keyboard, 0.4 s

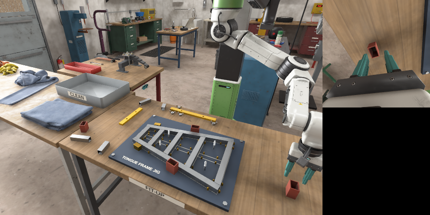R 485 560 464, 0 100 0, -80 0 60, 46. Base. Camera 658, -1 50 87, 100 1 0

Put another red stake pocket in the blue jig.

> d7 f23 s2 q6
